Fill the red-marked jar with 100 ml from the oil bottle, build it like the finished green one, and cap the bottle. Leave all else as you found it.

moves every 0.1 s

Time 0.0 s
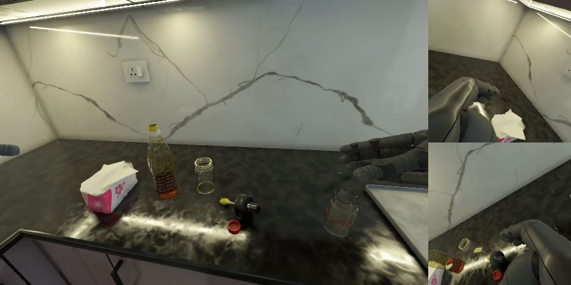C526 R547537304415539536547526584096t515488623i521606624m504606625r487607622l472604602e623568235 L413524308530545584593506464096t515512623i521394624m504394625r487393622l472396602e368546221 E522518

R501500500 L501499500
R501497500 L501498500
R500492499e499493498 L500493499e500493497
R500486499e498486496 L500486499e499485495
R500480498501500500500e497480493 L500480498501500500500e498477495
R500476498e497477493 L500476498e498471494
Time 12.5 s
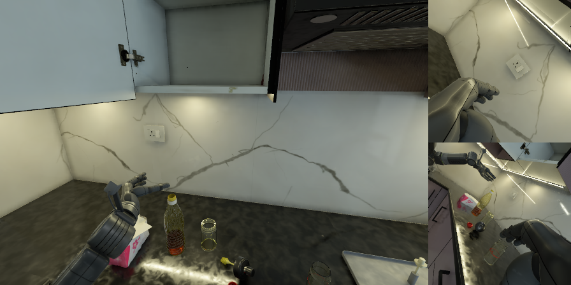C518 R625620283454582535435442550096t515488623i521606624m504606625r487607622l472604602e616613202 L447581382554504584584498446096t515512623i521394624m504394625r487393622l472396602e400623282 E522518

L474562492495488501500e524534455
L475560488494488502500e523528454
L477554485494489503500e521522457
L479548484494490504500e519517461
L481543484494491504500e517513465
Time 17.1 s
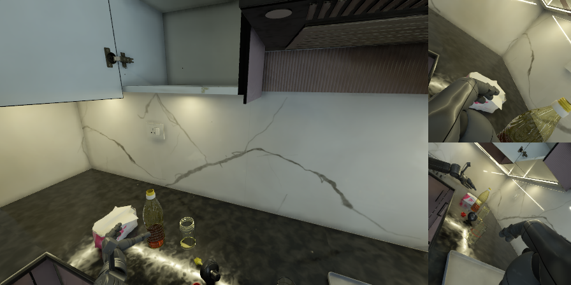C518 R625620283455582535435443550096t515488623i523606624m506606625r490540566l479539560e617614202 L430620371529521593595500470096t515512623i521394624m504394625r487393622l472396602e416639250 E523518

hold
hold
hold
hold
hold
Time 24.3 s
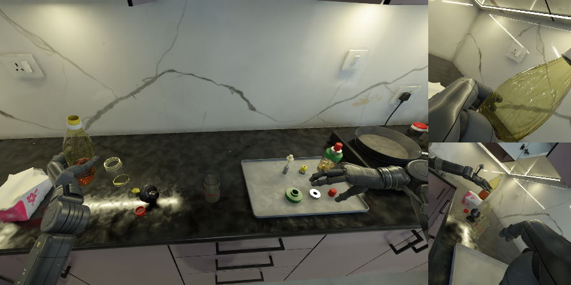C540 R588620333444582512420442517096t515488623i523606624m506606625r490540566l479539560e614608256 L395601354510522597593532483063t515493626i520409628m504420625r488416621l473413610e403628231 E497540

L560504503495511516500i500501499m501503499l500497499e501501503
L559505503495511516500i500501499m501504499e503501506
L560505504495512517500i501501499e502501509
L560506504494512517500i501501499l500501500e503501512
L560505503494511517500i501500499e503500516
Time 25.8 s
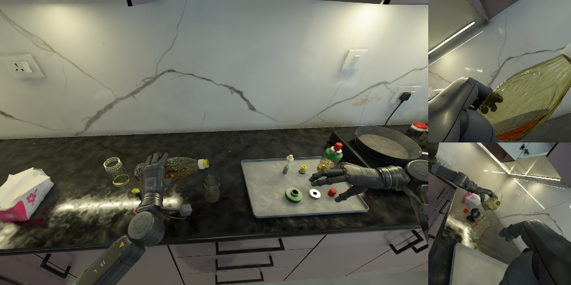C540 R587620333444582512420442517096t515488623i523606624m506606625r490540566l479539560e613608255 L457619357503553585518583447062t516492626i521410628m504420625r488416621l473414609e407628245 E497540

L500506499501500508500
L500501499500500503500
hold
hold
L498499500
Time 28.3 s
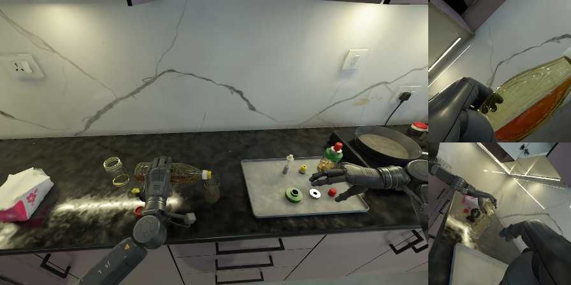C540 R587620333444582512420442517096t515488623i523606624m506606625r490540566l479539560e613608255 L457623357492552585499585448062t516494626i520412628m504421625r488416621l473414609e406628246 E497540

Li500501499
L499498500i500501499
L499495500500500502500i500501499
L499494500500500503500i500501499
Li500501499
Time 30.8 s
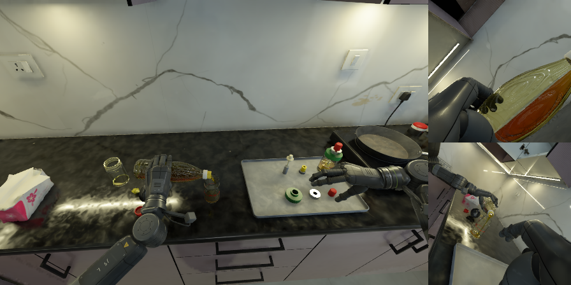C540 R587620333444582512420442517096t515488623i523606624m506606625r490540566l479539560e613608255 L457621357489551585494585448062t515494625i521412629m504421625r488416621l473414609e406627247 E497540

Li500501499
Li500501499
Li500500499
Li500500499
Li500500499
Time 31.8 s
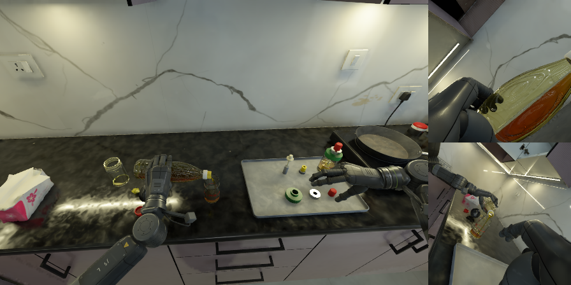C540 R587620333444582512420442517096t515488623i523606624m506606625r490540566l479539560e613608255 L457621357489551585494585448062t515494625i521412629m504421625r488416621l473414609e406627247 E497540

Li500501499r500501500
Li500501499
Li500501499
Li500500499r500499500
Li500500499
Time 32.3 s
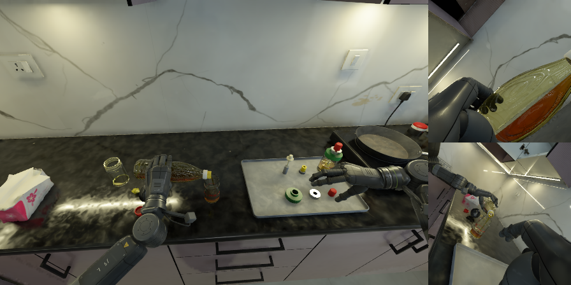C540 R587620333444582512420442517096t515488623i523606624m506606625r490540566l479539560e613608255 L457621357489551585494585448062t515494625i521412629m504421625r488417622l473414609e406627247 E497540

Li500501499
Li500501499r500501500
Li500501499
Li500500499
Li500500499r500499500
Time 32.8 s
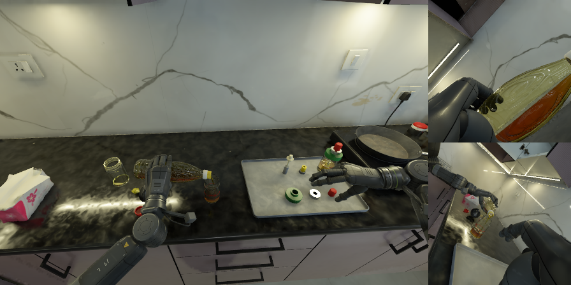C540 R587620333444582512420442517096t515488623i523606624m506606625r490540566l479539560e613608255 L457621357489551585494585448062t515494625i521412629m504421625r488417622l473414609e406627247 E497540

Li500501499
Li500501499
Li500501499r500501500
Li499500499
Li499500499
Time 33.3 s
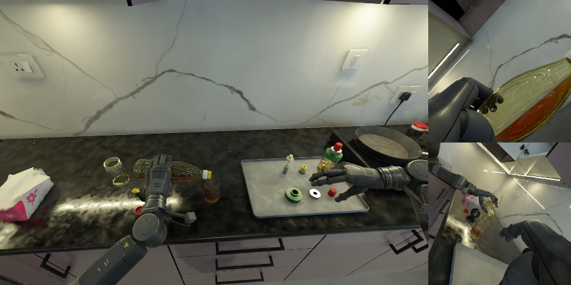C540 R587620333444582512420442517096t515488623i523606624m506606625r490540566l479539560e613608255 L457621357489551585494585448062t515494625i521412629m504421625r488417622l473414609e406627247 E497540

Li500501499r500499500
Li500501499
Li500501499
Li500500499r500501500
Li500500499
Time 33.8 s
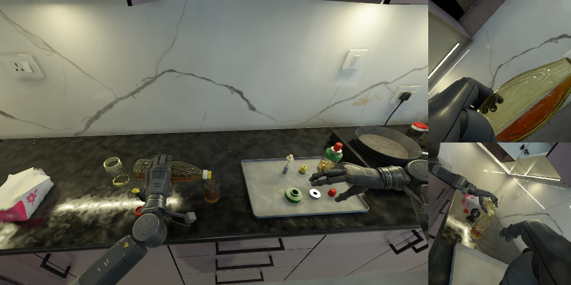C540 R587620333444582512420442517096t515488623i523606624m506606625r490540566l479539560e613608255 L457621357489551585494585448062t515494625i521412629m504421625r488416622l473414609e406627247 E497540

Li500501499
Li500501499r500499500
Li500501499
Li500500499
Li500500499r500501500
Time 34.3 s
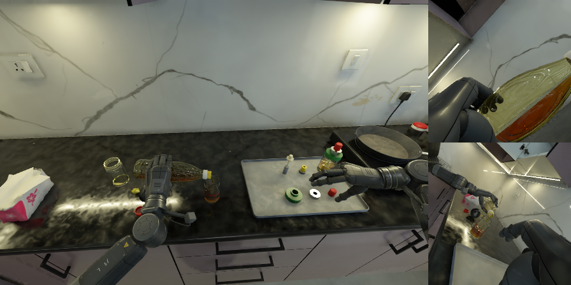C540 R587620333444582512420442517096t515488623i523606624m506606625r490540566l479539560e613608255 L457621357489551585494585448062t515494625i521412629m504421625r488416622l473414609e406627247 E497540

Li500501499
Li500501499
Li500501499r500499500
Li500500499
Li500500499
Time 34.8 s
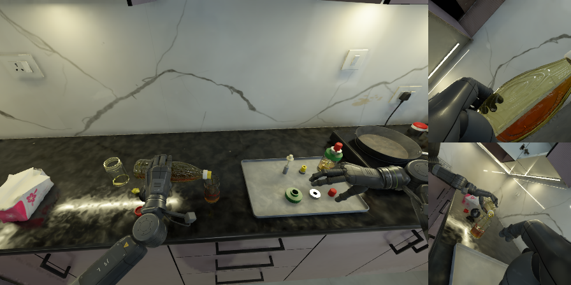C540 R587620333444582512420442517096t515488623i523606624m506606625r490540566l479539560e613608255 L457621357489551585494585448062t515494625i521412629m504421625r488417622l473414609e406627247 E497540

Li499501499r500501500
Li499501499
Li500501499
Li500501499r500499500
Li500501499
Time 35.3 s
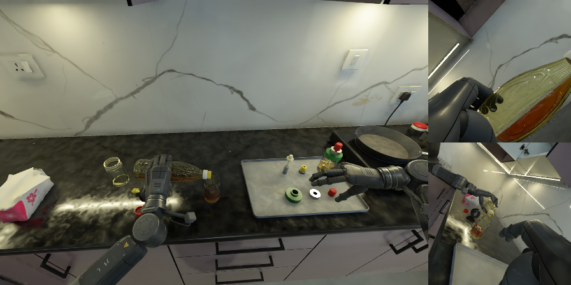C540 R587620333444582512420442517096t515488623i523606624m506606625r490540566l479539560e613608255 L457621357489551585494585448062t515493625i521412629m504421625r488417622l473414609e406627247 E497540

Li500501499
Li500501499r500501500
Li500501499
Li500501499
Li500501499r500499500
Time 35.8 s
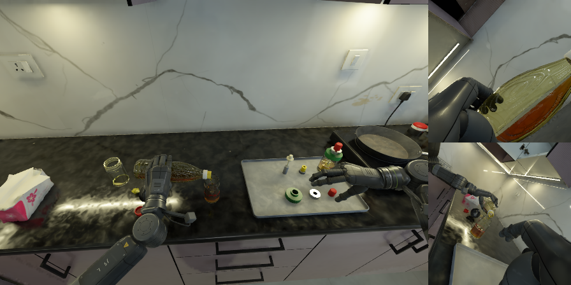C540 R587620333444582512420442517096t515488623i523606624m506606625r490540566l479539560e613608255 L457621357489551585494585448062t515493625i521412629m504421625r488417622l473414609e406627247 E497540

Li500500499
Li500500499
Li500501499r500501500
Li500501499
Li500501499
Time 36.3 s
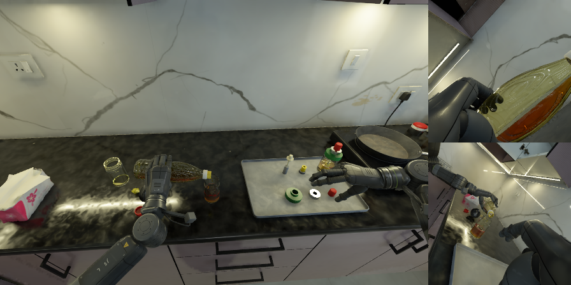C540 R587620333444582512420442517096t515488623i523606624m506606625r490540566l479539560e613608255 L457621357489551585494585448062t515493625i521412629m504421625r488417622l473414609e406627247 E497540

Li500501499r500499500
Li499501499
Li499501499
Li500501499r500501500
Li500501499
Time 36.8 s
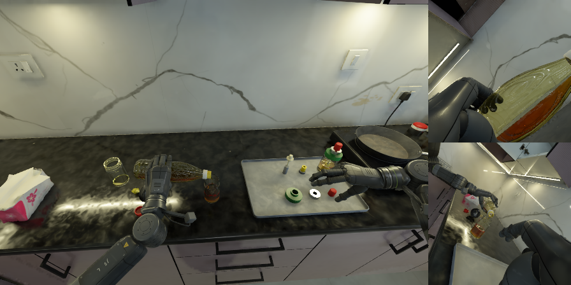C540 R587620333444582512420442517096t515488623i523606624m506606625r490540566l479539560e613608255 L457621357489551585494585448062t515493625i521412629m504421625r488416622l473414609e406627247 E497540

Li500501499
L498503499500500496500i500501499r500499500
L498510499500500491500i500501499
L498511499500500490500i500501499
L499506499500500494500i500501499r500501500
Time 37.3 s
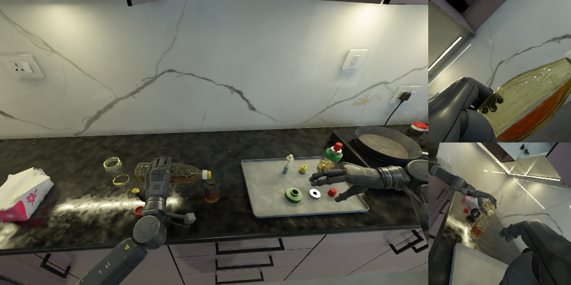C540 R587620333444582512420442517096t515488623i523606624m506606625r490540566l479539560e613608255 L457624357493552585501586448062t515493625i521412629m504421625r488416622l473414609e407628245 E497540

Li500501499
Li500501499
Li500501499r500499500
L499499500i500501499
Li500501499
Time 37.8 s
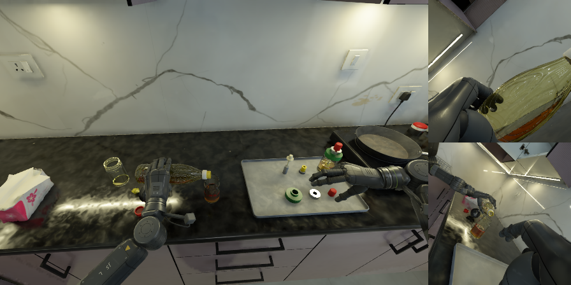C540 R587620333444582512420442517096t515488623i523606624m506606625r490540566l479539560e613608255 L457625357494552585503586448062t516493625i521412629m504421625r488417622l473414609e407628245 E497540

Li500501499r500501500
Li500501499
Li500501499
Li500501499
Li500501499r500499500
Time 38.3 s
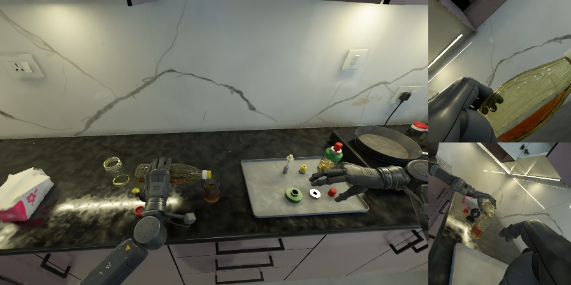C540 R587620333444582512420442517096t515488623i523606624m506606625r490540566l479539560e613608255 L457625357494552585503586448062t516493625i521412629m504421625r488417622l473414609e407628245 E497540

Li500501499
Li500501499
Li500501499
Li500501499r500501500
Li500501499
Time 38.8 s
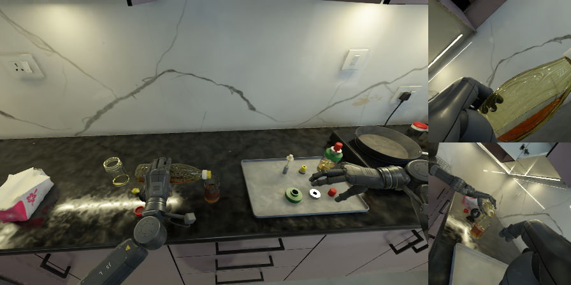C540 R587620333444582512420442517096t515488623i523606624m506606625r490540566l479539560e613608255 L457625357494552585503586448062t516493625i521412629m504421625r488417622l473414609e407628245 E497540

Li500501499
Li500501499r500499500
Li500501499
Li500501499
Li500501499r500501500
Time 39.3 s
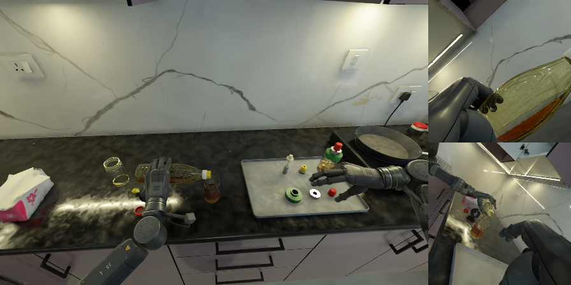C540 R587620333444582512420442517096t515488623i523606624m506606625r490540566l479539560e613608255 L457625357494552585503586448062t516493625i521412629m504421625r488416622l473414609e407628245 E497540

Li500501499
Li500501499
Li500501499r500499500
Li500501499
Li500501499
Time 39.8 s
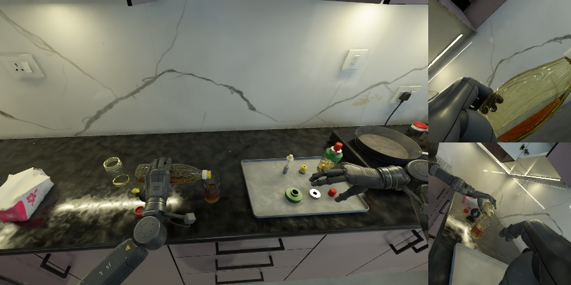C540 R587620333444582512420442517096t515488623i523606624m506606625r490540566l479539560e613608255 L457625357494552585502586448062t516493625i521412629m504421625r488417622l473414609e407628245 E497540

Li500501499r500501500
Li500501499
Li500501499
Li500501499r500499500
Li500501499
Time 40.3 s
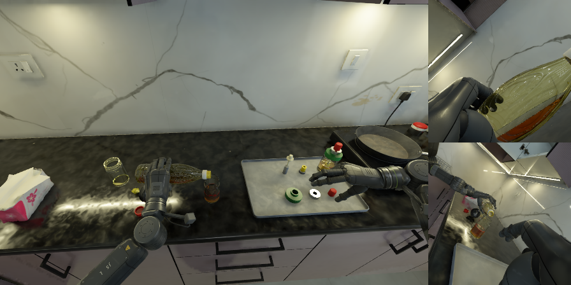C540 R587620333444582512420442517096t515488623i523606624m506606625r490540566l479539560e613608255 L457625357494552585503586448062t516493625i521412629m504421625r488417622l473414609e407628245 E497540

Li500501499
Li500501499r500501500
R497501502500502498500t500505501i501492501m500495500 L498497500500500497500i500501499
R495505505500505495500 L497494500499501492500i500501499e497498501
R492510509499508491500t500504501m500495500 L496489500499501486500i500501499r500499500e497498500
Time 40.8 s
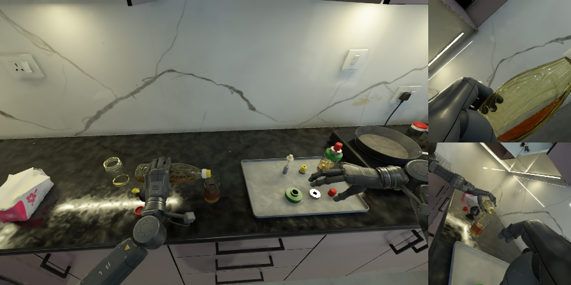C540 R587621334446583513419445519094t515492624i524599625m506603625r490540566l479539560e613608255 L457624357496552585506585448062t516493625i521412629m504421625r488417622l473414609e407628245 E497540

R490514512499510489500t500505500m500495500 L495486500499501482500i500501499e498499499
R488516514499511487500t500506501i500498500m500498500l500500499 L495484500499500479500i500501499e501501498
R488518515499512486500t500516502i499493501m500494500r500500498l500500498 L495480499499500477500i500501499r500501500e502502499
R488518515499513485500t500503500i500499500m500498500r499500500l500500499 L494478499499500476500i500501499e503502499
R488518515499513486500t500497499i500502500 L490477499500499475500i500501499e503502498
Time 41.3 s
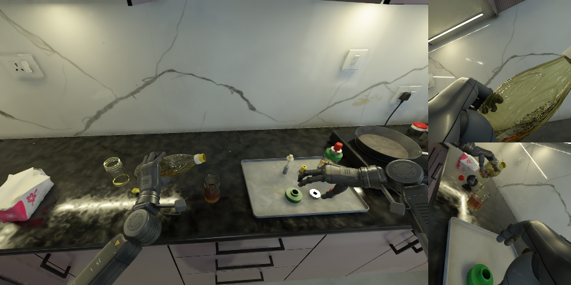C540 R583630341468593519414464536076t515504626i524593626m506596625r490540565l479539559e613609252 L456616357516552584534577446062t516493625i521412629m504421625r488417622l473414609e407628244 E497540

R488515514500512487500r500500501l500500501 L481478499501497476500i500501499r500499500l500501500e501501495
R490513512500510489500 L469480498503494476500i500501499e499501490
R491510509500508491500 L456484497504492478500i500501499
R493507507500506493500 L445488496506489480500i500501499r500501500
R495504505501504496500 L440491496506488482500i500501499l499499500e498501480
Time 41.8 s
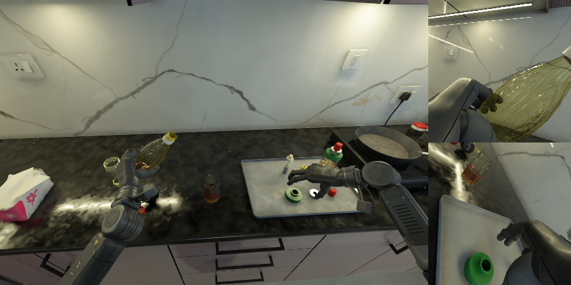C540 R579636347488597522416479550086t515496624i524597626m506597625r490540566l479539560e612610253 L440607357525539589567559455062t516493626i520412629m504421625r488416622l473415609e407629238 E497540

L439492495506487483500i500501499e498500483
L438492496506487484500i500501499e498500487
L438492496506487484500i500501499r500499500e500501490
L439493496506487484500i500501499e501501494
L439492496506487484500i500501499e500500497
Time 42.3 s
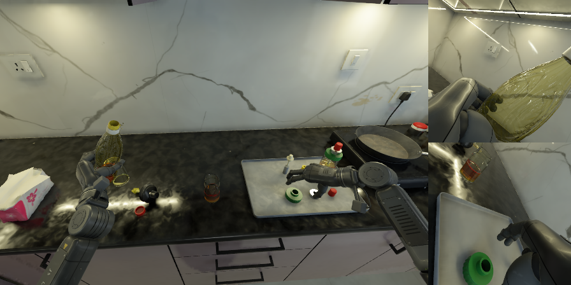C540 R579637348490597523416480551086t515496624i524597626m506597625r490540566l479539560e612610253 L410603355515524596588541477062t515493625i520412628m504421625r488417622l472414609e406629232 E497540

L439493497506487484500i501501499e500500501
L438493497506487484500i501501499r500501500e500500505
L440497498506486484500i500501499e503501509
L441504501506485483500i500501499e507502515
L451517506505485484500i500501499
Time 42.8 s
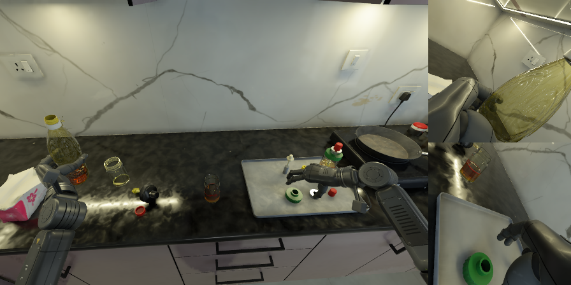C540 R579637348490597523416480551086t515496624i524597626m506597625r490540566l479539560e612610253 L380601355498512599599515501062t515493625i520412629m504421625r488417622l472414609e407629235 E497540

L465533512504486486500t501489500i500501499r500499500
L481543516502488489500i500501499e533510526
L494545517501490492500i500501499e531508523
L500540513500493495500i500501499r500501500l500501500e525505517
L502535508i500501498r500502500
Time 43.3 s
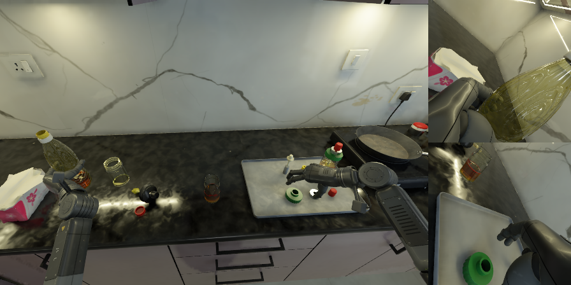C540 R579637348490597522416480551086t515496624i524597626m506597625r490540566l479539560e612610252 L369620361481510598598498519061t514493625i520412629m504421625r488417622l472414609e420633245 E497540

L501528503
L500520500
L500512499t501490499i500502499m500507499r500502500l500501500
L500505499t500489499m500509499
L500501500499499499500t500489499i500503500
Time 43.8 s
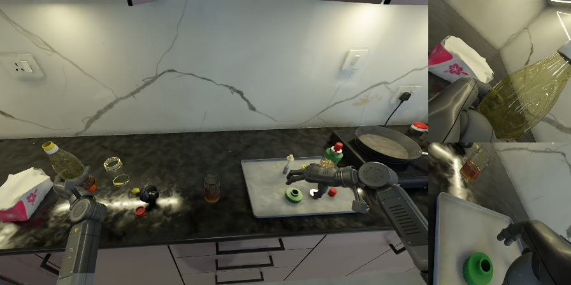C540 R579637348490597523416480551086t515496624i524597626m506597625r490540566l479539560e612610253 L370629362480510598598497520057t516489625i520415627m504418625r488417622l472415609e424634246 E497540

Lt500487498i500504499m500512498l500502500
hold
R499500500499500499500t500504500i500498500m501497500 Lm500511499l500501500
R498505503495500497500t500505500i500496500m501496500 Lt499496501i500496501m500503501r500496501l500496500
R497511506490500495500i500496500m500496500 L499500498t499512501i500487501m500487501r500488501l499489498
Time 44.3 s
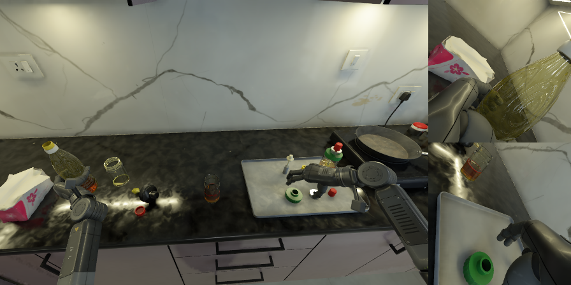C540 R579638348491598520416482551081t515499624i524595626m507595625r490540566l479539560e612610254 L370629362480511597598497521055t516488625i520416626m504419626r488417622l472415609e424634247 E497540

R495516508487500494500t500510501i500496500m500495500r500500499l500500499 Lt499522499i501479499m500478500r500477500l500481494
R494517509486500494500t500501500i500499500m500499500r499500500l501500500 L499500499t499524497i501483498m500477499
R495518507488500495500t500499500 L499499499i500490497m500485498l500490495
R497518505492500496500r500500501l500500501 Lt500506499r500496499
R498516502 L500499498
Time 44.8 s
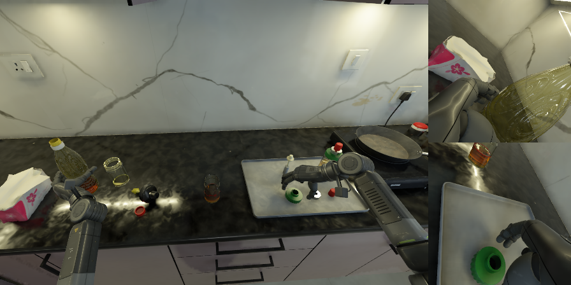C540 R578647351500600500415500553075t515502624i524592626m507592625r490540566l479539560e609609265 L370629361480511597598496521096t515513623i521395624m504394625r488394622l472396602e424634246 E497540

R499512500 Lt500499500i500499500
R499507499500500500500 L500499498
hold
hold
hold
